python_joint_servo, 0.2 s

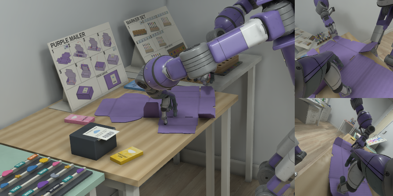R joints 103 70 -114 124 90 -24 -35, 347 -146 836, 3 10 -99, 24 97 10, 21, tips 17 22 106, 17 72 107, 6 43 74, -10 40 66. L joints 94 40 -97 79 118 -60 -75, 453 124 796, -13 4 -99, 20 98 1, 46, tips 13 -6 124, 15 -89 124, 6 -44 74, -10 -40 66. Torso joints 436. Base. Camera 42 1823 1548, 26 -90 -36, -96 -26 -5
right.servo_j([1.789, 1.226, -1.990, 2.166, 1.564, -0.416, -0.608])
right.gripper.move(0.021)
right.move_thumb(0.017, 0.022, 0.106)
right.move_index(0.017, 0.072, 0.107)
right.move_middle(0.006, 0.043, 0.074)
right.move_ring(-0.010, 0.040, 0.066)
left.servo_j([1.648, 0.705, -1.688, 1.383, 2.060, -1.043, -1.315])
left.gripper.move(0.046)
left.move_thumb(0.013, -0.006, 0.124)
left.move_index(0.015, -0.089, 0.124)
left.move_middle(0.006, -0.044, 0.074)
left.move_ring(-0.010, -0.040, 0.066)
torso.move(0.436)
base.move(0.000, 0.000, 0.000)

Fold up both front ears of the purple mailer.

right.servo_j([1.766, 1.251, -1.925, 2.050, 1.898, -0.518, -1.007])
right.move_thumb(0.017, 0.021, 0.106)
right.move_index(0.016, 0.072, 0.107)
left.servo_j([1.623, 0.696, -1.687, 1.348, 2.069, -1.042, -1.347])
left.gripper.move(0.051)
left.move_thumb(0.011, -0.002, 0.124)
left.move_index(0.013, -0.091, 0.124)
left.move_middle(0.006, -0.043, 0.074)
